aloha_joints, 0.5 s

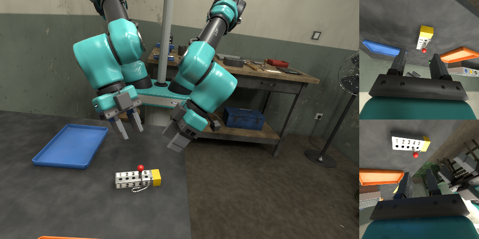R joints -16 56 64 6 46 -32, 798 -17 157, 21 46 -86, -69 69 20, 33. L joints -9 53 71 11 46 -73, 767 93 125, 14 -49 -86, 96 28 0, 56. Camera 1239 77 424, -89 5 -45, -1 99 13
[-0.165, 0.922, 1.247, 0.194, 0.810, -1.277, 0.59, -0.278, 0.984, 1.115, 0.102, 0.805, -0.555, 0.35]

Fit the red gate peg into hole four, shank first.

[-0.167, 0.897, 1.259, 0.191, 0.827, -1.270, 0.59, -0.278, 0.968, 1.118, 0.101, 0.822, -0.552, 0.35]
